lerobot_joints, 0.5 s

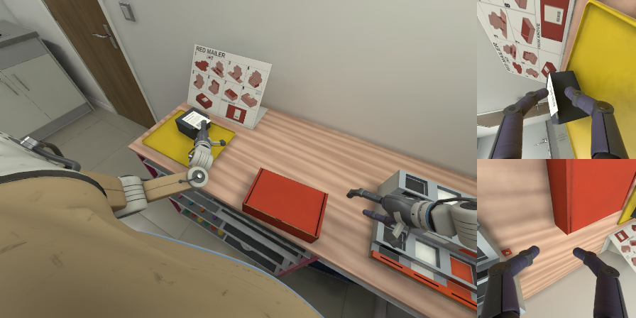R joints 69 44 -84 105 -50 -16 59, 441 -155 1022, 33 46 -83, 8 86 50, 55, tips 0 -36 146, 0 35 147. L joints 12 23 -37 72 53 -28 34, 516 468 959, 79 55 -27, -22 -16 -96, 26, tips 0 22 146, 0 -21 146. Torso joints 660. Base. Head 31 53. Camera 79 38 1521, 52 31 -80, 51 -86 0
{"right_j1.pos": 69.4, "right_j2.pos": 44.5, "right_j3.pos": -83.7, "right_j4.pos": 105.5, "right_j5.pos": -50.1, "right_j6.pos": -16.4, "right_j7.pos": 58.9, "right_grip.pos": 43, "right_thumb_x.pos": 0.0, "right_thumb_y.pos": -36.1, "right_thumb_z.pos": 145.7, "right_index_x.pos": 0.0, "right_index_y.pos": 35.1, "right_index_z.pos": 146.7, "left_j1.pos": 11.7, "left_j2.pos": 23.2, "left_j3.pos": -37.4, "left_j4.pos": 71.8, "left_j5.pos": 53.0, "left_j6.pos": -27.6, "left_j7.pos": 34.1, "left_grip.pos": 20, "left_thumb_x.pos": 0.0, "left_thumb_y.pos": 21.8, "left_thumb_z.pos": 146.3, "left_index_x.pos": 0.0, "left_index_y.pos": -20.6, "left_index_z.pos": 146.5, "t1.pos": 659.6, "forward.pos": 0.0, "left.pos": 0.0, "turn_left.pos": 0.0, "pan.pos": 30.7, "tilt.pos": 52.7}

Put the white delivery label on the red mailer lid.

{"right_j1.pos": 69.4, "right_j2.pos": 44.5, "right_j3.pos": -83.7, "right_j4.pos": 105.5, "right_j5.pos": -50.1, "right_j6.pos": -16.5, "right_j7.pos": 58.9, "right_grip.pos": 44, "right_thumb_x.pos": 0.0, "right_thumb_y.pos": -36.3, "right_thumb_z.pos": 145.7, "right_index_x.pos": 0.0, "right_index_y.pos": 35.4, "right_index_z.pos": 146.7, "left_j1.pos": 14.1, "left_j2.pos": 24.8, "left_j3.pos": -35.1, "left_j4.pos": 67.7, "left_j5.pos": 47.0, "left_j6.pos": -26.2, "left_j7.pos": 37.9, "left_grip.pos": 21, "left_thumb_x.pos": 0.0, "left_thumb_y.pos": 22.0, "left_thumb_z.pos": 146.4, "left_index_x.pos": 0.0, "left_index_y.pos": -20.8, "left_index_z.pos": 146.5, "t1.pos": 659.6, "forward.pos": 0.0, "left.pos": 0.0, "turn_left.pos": 0.0, "pan.pos": 30.7, "tilt.pos": 52.7}
